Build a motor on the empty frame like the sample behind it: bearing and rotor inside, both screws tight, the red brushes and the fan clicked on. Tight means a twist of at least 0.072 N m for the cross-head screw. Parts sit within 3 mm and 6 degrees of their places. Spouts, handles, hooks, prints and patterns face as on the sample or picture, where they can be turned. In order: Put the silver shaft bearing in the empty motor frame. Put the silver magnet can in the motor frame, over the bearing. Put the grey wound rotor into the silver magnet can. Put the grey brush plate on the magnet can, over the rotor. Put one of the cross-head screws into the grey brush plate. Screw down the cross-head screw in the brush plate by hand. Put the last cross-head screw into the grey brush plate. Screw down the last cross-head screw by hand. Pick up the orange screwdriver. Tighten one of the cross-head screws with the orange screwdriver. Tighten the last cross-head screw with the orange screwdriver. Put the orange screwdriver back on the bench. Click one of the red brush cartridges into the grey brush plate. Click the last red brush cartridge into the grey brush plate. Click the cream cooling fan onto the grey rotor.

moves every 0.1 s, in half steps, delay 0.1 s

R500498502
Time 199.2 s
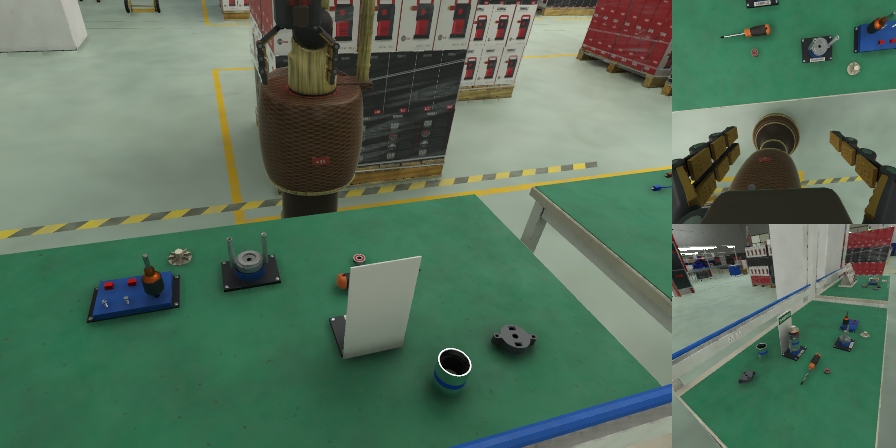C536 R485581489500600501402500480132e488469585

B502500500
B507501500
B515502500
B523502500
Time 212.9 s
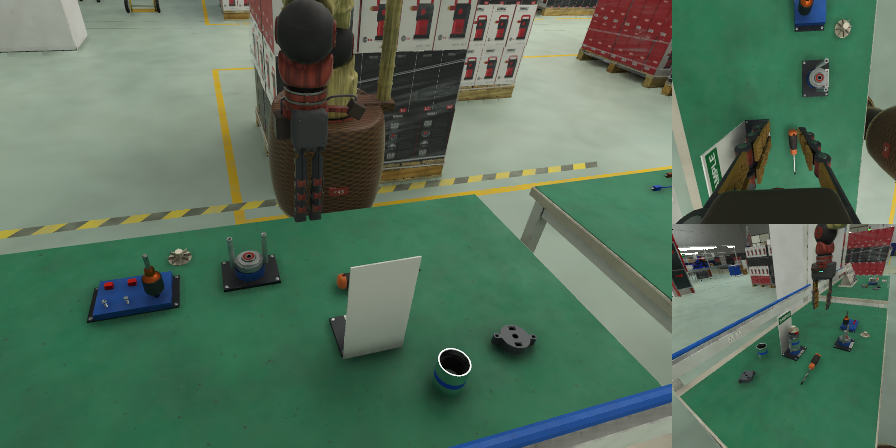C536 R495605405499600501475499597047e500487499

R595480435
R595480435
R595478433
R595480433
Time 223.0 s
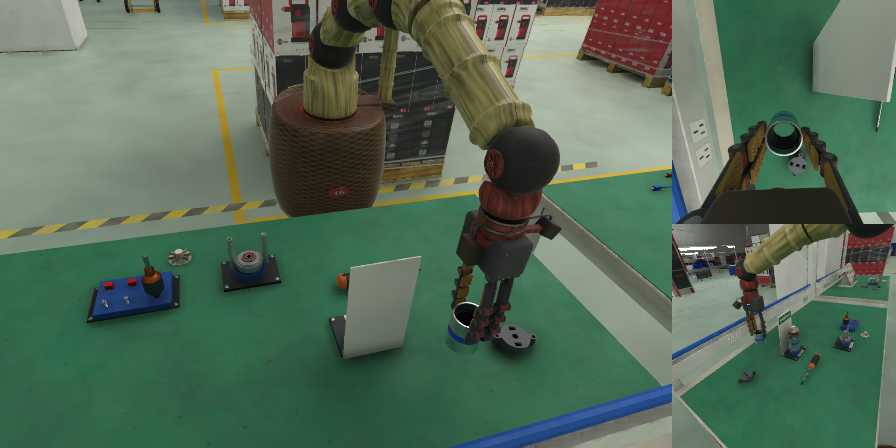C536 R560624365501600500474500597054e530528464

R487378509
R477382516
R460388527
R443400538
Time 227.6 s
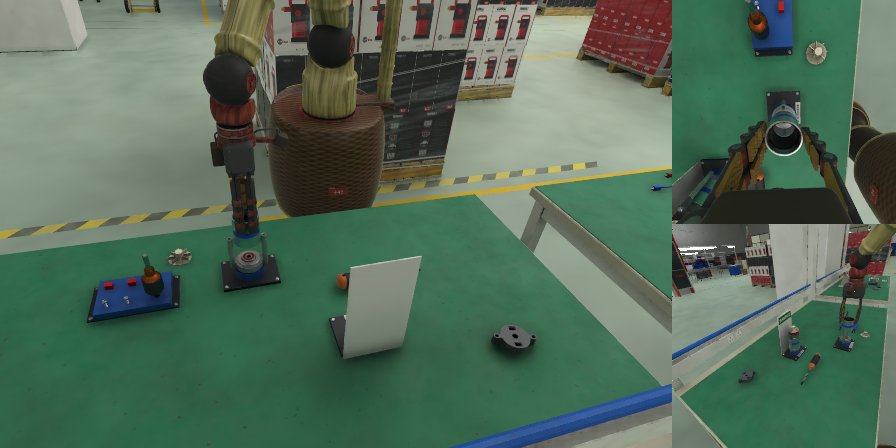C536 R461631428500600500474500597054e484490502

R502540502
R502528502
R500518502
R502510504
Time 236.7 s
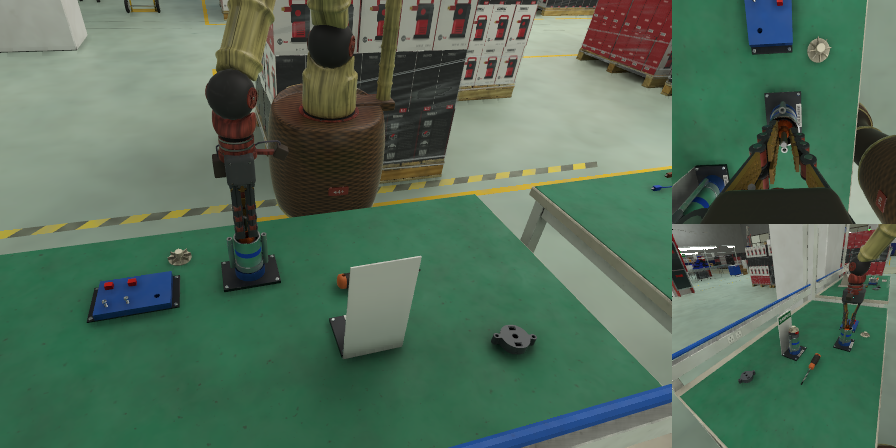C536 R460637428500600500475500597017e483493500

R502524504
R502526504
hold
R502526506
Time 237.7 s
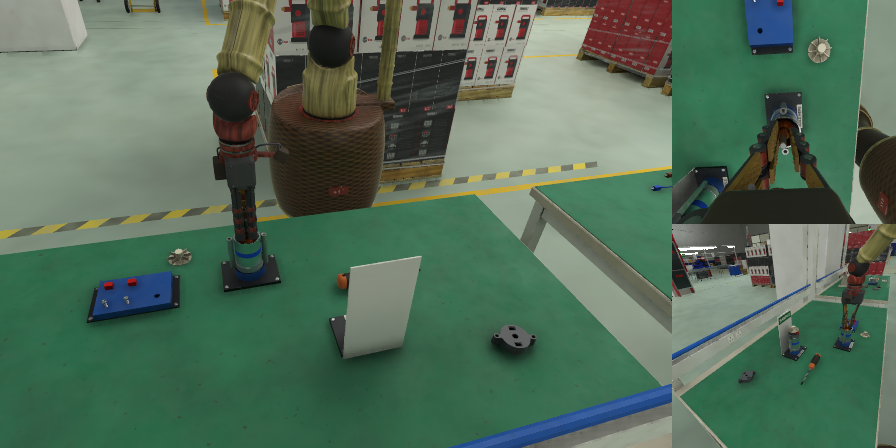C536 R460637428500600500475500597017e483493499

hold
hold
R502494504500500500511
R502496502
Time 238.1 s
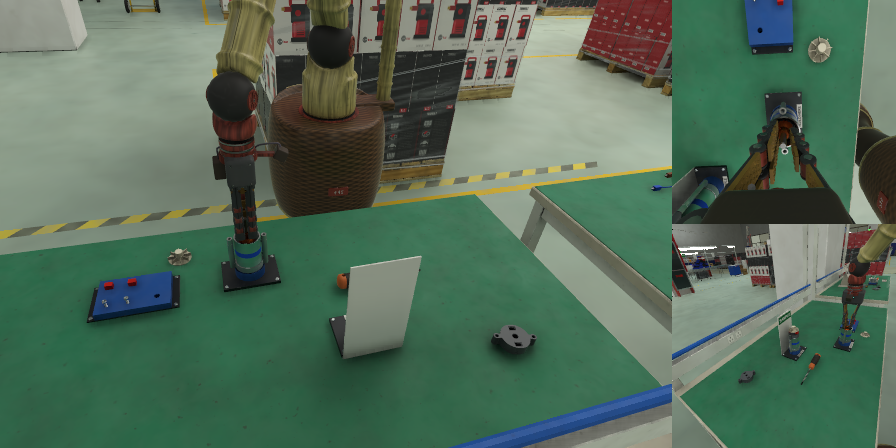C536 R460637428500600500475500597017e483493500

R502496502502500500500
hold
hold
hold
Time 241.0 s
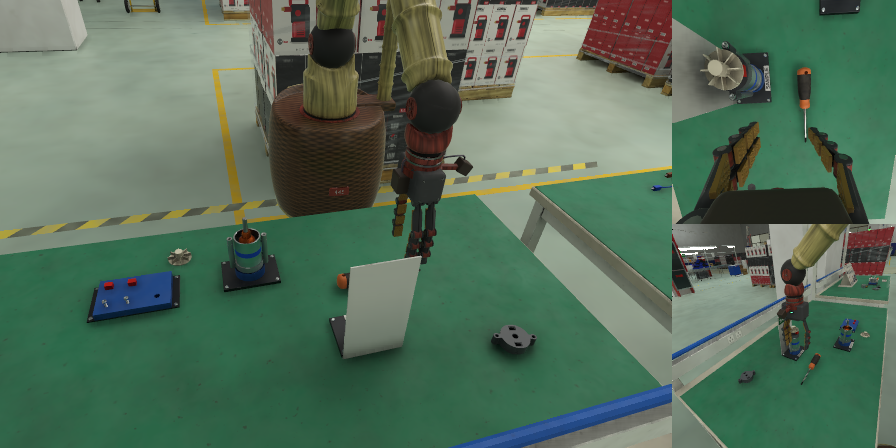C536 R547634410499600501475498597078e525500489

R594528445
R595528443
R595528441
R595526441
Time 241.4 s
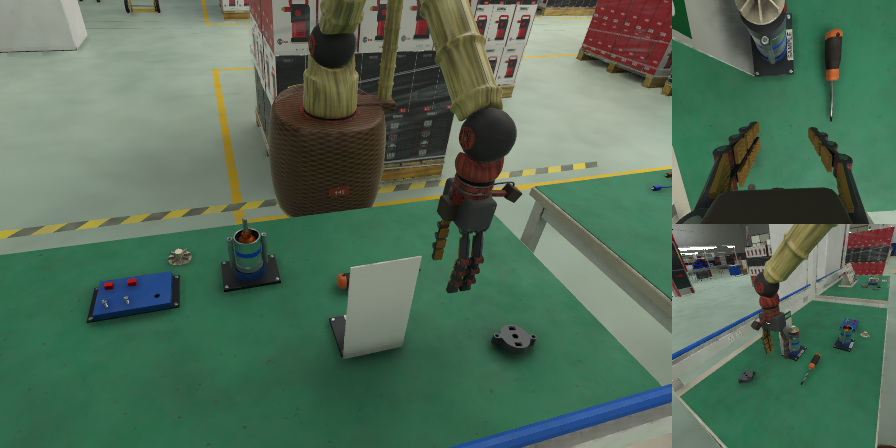C536 R567640399499600501476498597078e536513479

R593528443
R593528443
R588532445
R578534450
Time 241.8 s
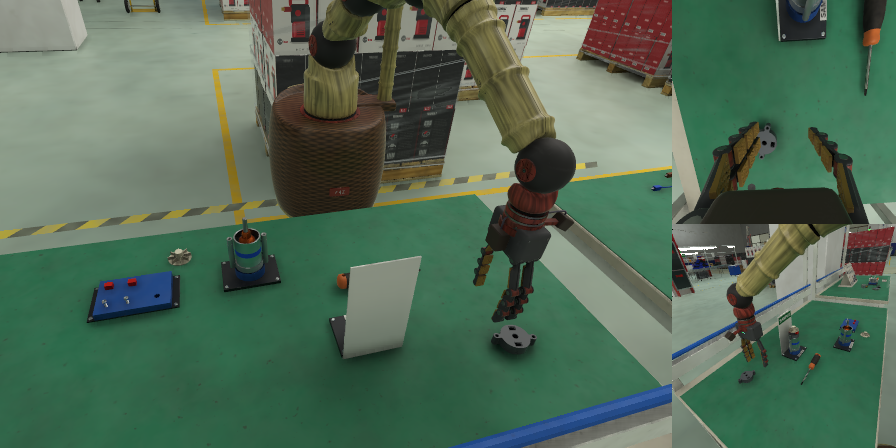C536 R587646388499600501476498597078e547530471

R551540468
R523540484
R502526496
hold
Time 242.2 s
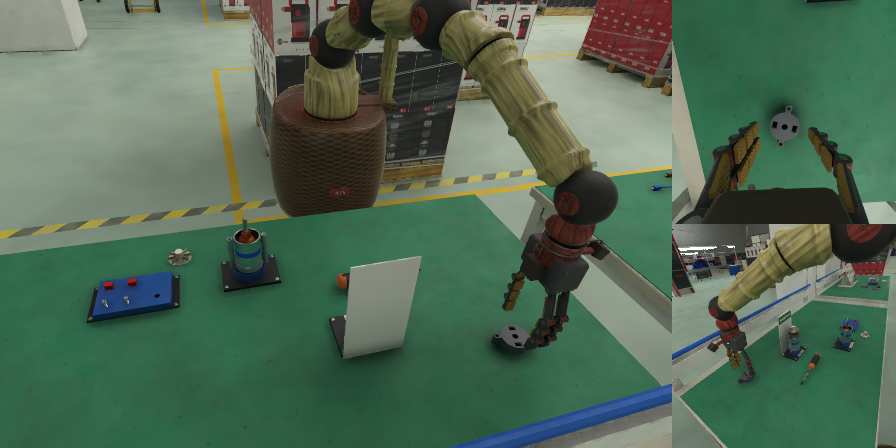C536 R596655382499600501476499597078e551541467

R496496504498500498500
R498496502
hold
hold
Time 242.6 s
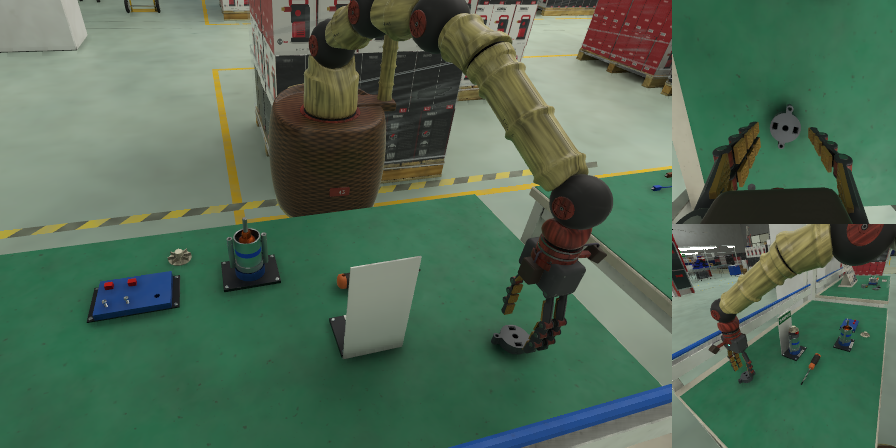C536 R596655382500600500476500597078e551541467

hold
R494496504
hold
hold
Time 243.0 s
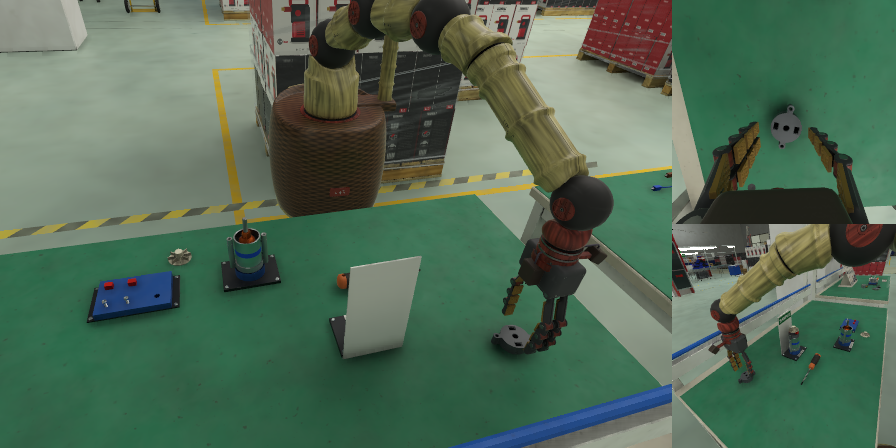C536 R596655382500600500476500597078e551541467

hold
R496516504
R495534508500500500473
R495542510
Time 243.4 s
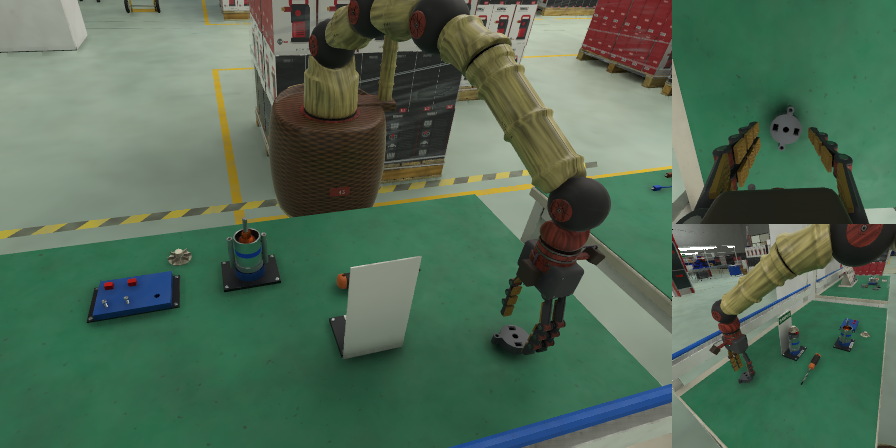C536 R595659383500600501476499597078e551543467

R498530504
R498512502
hold
hold
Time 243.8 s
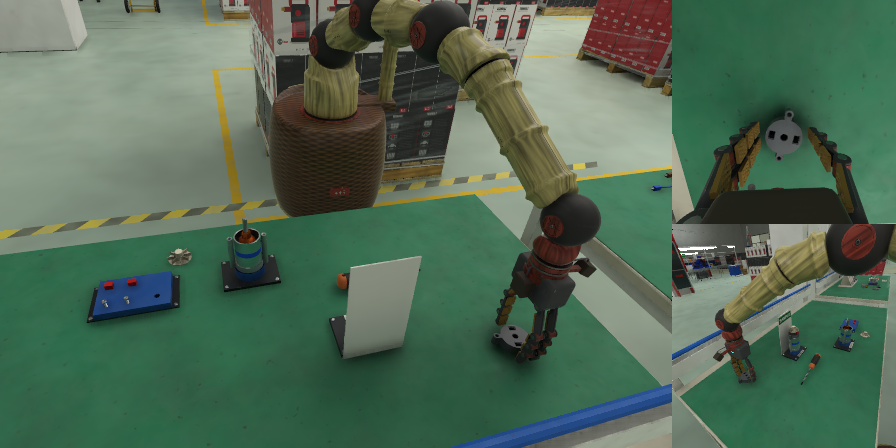C536 R595664383500600501476499597070e551545467

R498496504500500500475
hold
hold
R498498502
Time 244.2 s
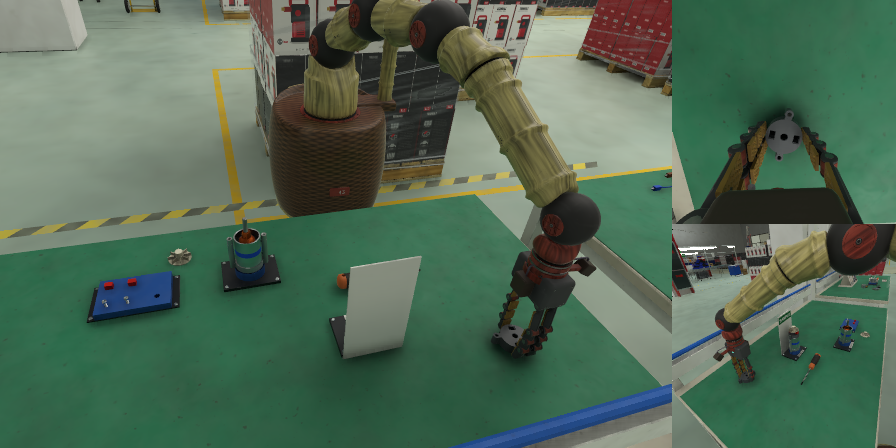C536 R595663383500600501476499597055e551545467

hold
hold
hold
hold
R498476502
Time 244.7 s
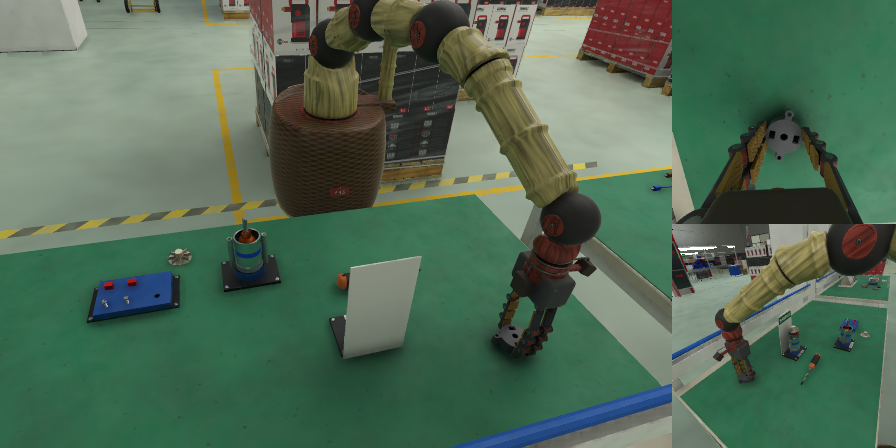C536 R595663383500600501476499597054e551545466

R498448502
R498412502
R494390506
R485380509
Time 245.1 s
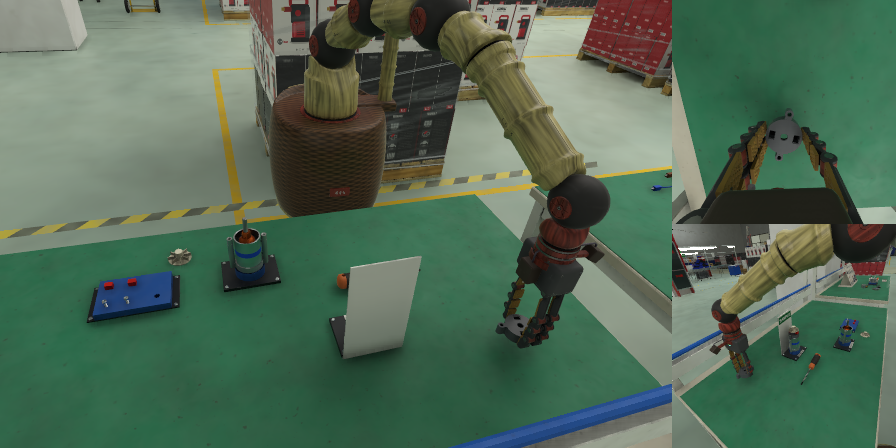C536 R595650383500600500476500597054e550536469

R473380510500498500500
R453390516
R434402523502496500500
R413422531502496500500
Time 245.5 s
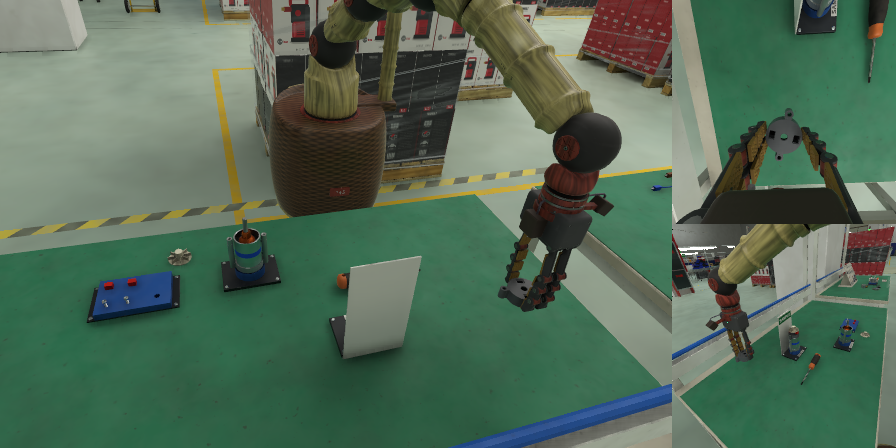C536 R589631385500600500475500597054e546524474

R401442537502494500500
R389464540502494500500
R387478539502494502500
R385490541500494502500
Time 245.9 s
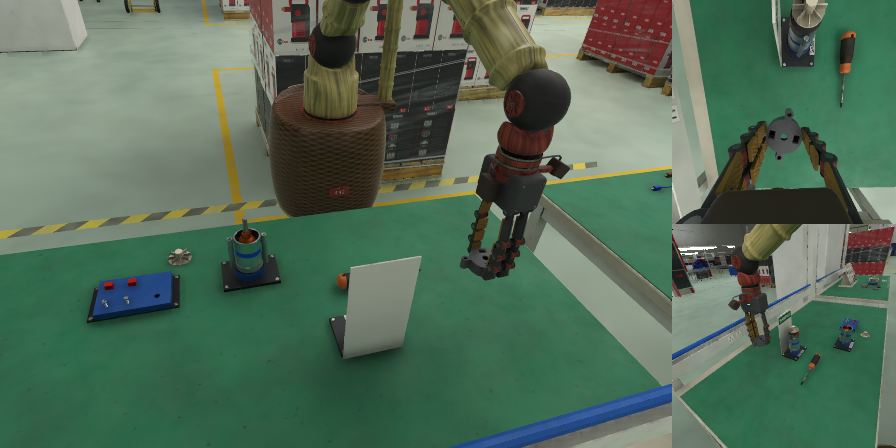C536 R567620393501600500470500596054e532505483

R385494541500492502500
R385494541500492500500
R385492541502494500500
R385492539502494502500
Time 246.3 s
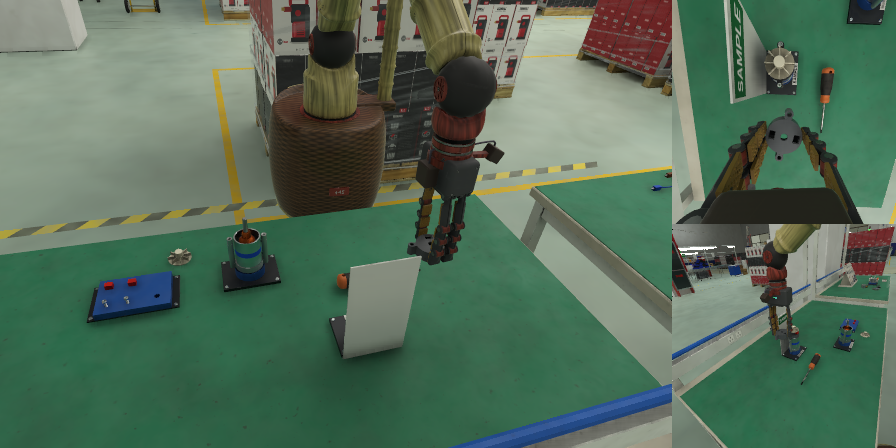C536 R544619400501600500466501594054e520497490

R385494541502494502500
R386494541500494502500
R386492541500494502500
R385492541500494502500
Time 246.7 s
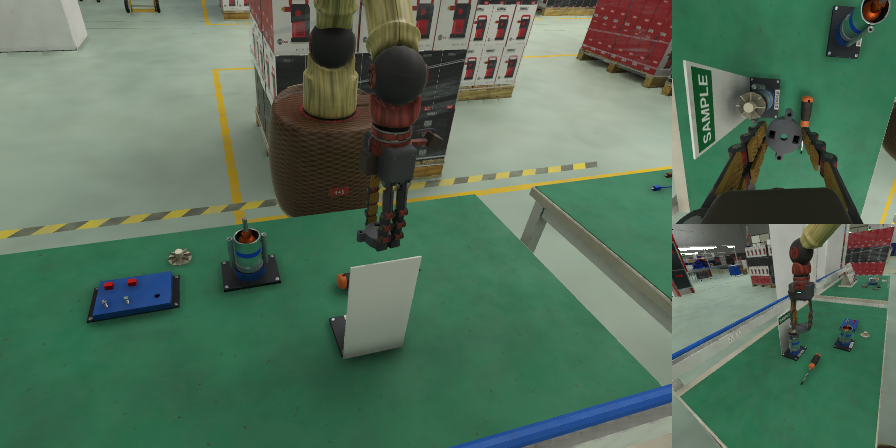C536 R521619408501600500462500592054e510491496

R385492539502494502500
R386494541502494502500
R387492539502492502500
R386494541500492502500
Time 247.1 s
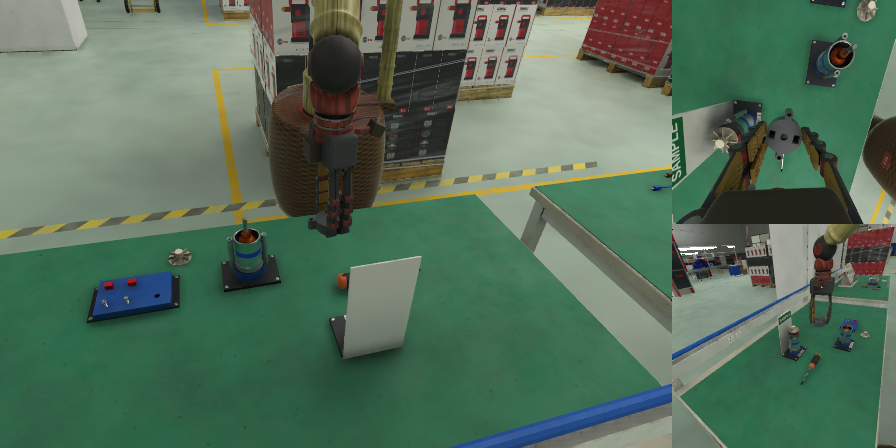C536 R501618414500600500458500591054e503488501

R386492541500494500500
R388492542500494502500
R389492540502494502500
R391496538502494502500
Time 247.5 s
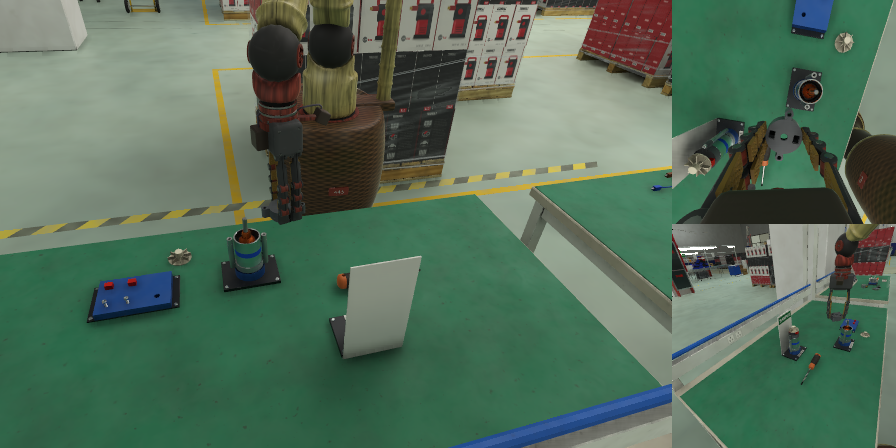C536 R476617423501600500453500588054e492485507

R399502534500494502500
R430518527500496502500
R463530515
R489524507
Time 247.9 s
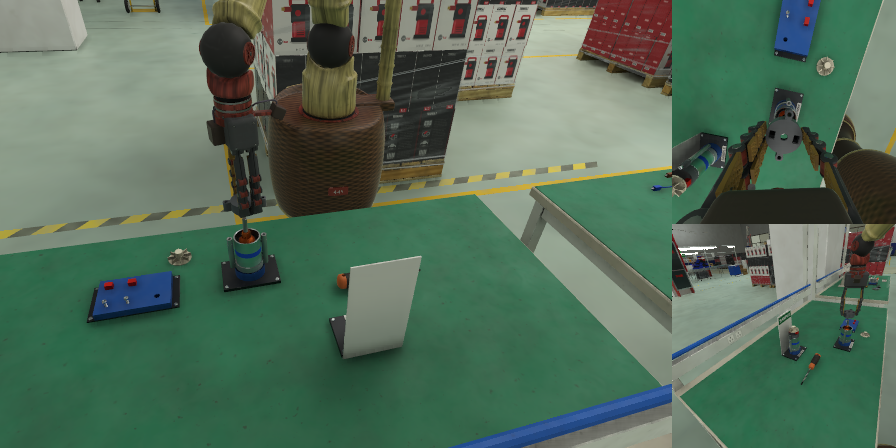C536 R460620428501600500451500587054e486486508

R500508502
hold
hold
R502496502
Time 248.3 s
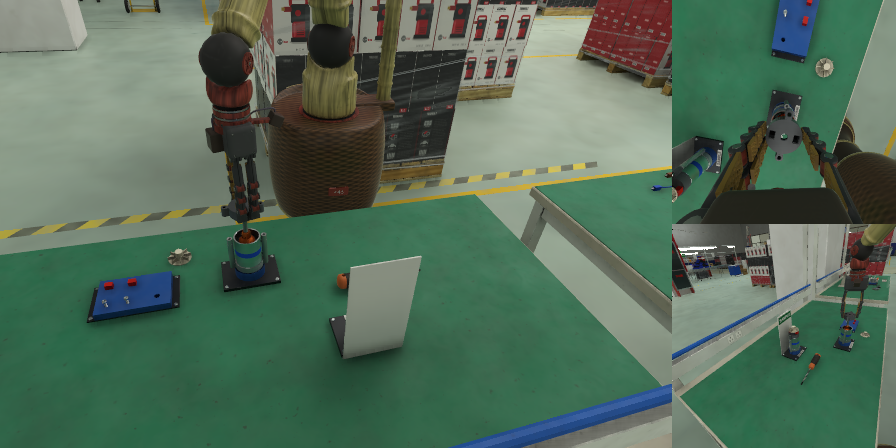C536 R460622428500600500451500587054e485487507

hold
hold
R506496502
R506496502
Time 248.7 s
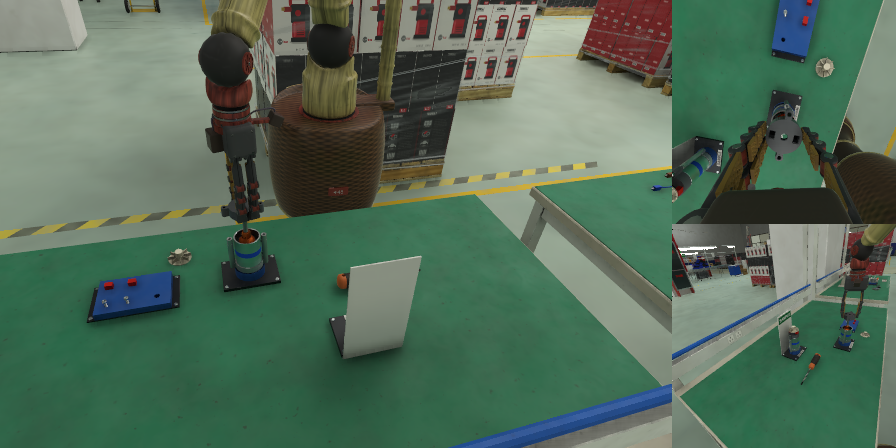C536 R460622428500600500451500587054e485487507

hold
hold
R502502502500498500500
R502506502
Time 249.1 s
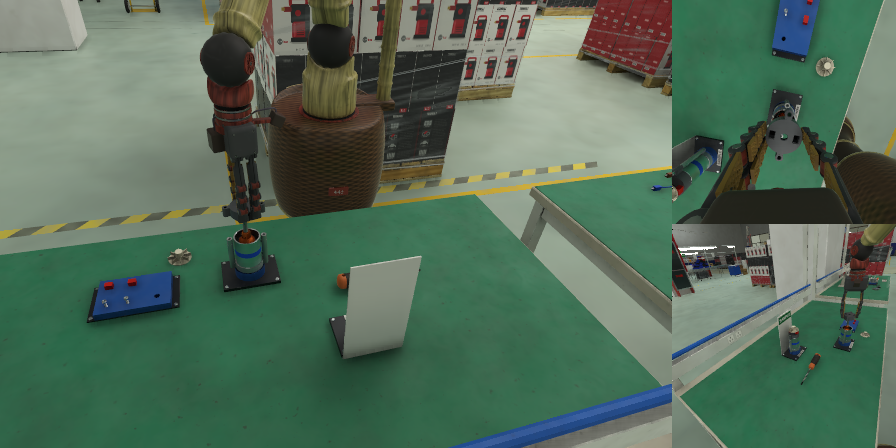C536 R460622428500600500451500587054e485487507

R502510502
R502510502
R502516502
R502522504
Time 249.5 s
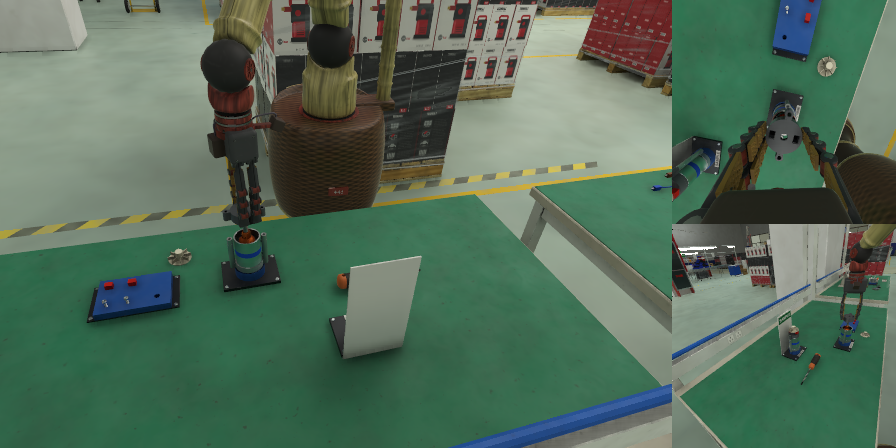C536 R460625428500600501450500587054e485488505

R502526504
R502524502
R502524502
R502524502
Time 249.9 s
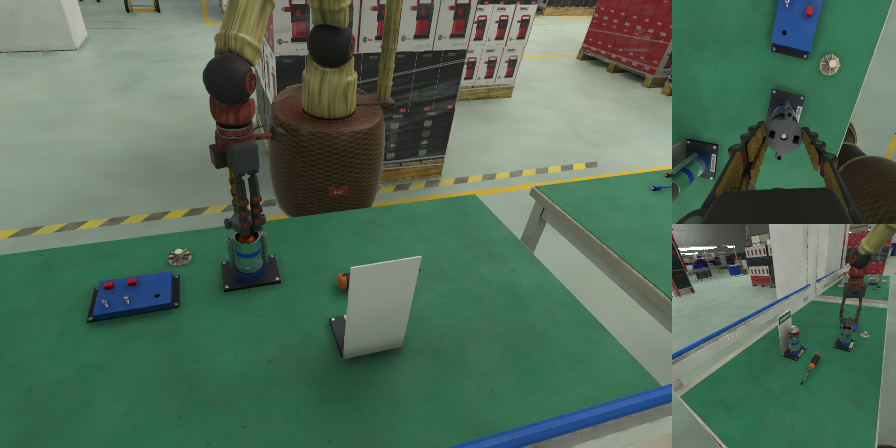C536 R461631428500600501450499587054e484491502

R502522502
R502514502
R502510502
R502506502
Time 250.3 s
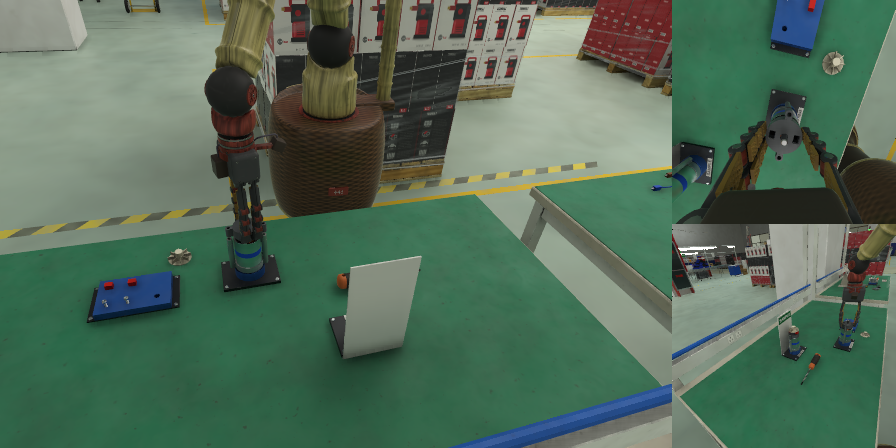C536 R461635428500600501450500587054e483492500

R502506502
R500504502
hold
hold
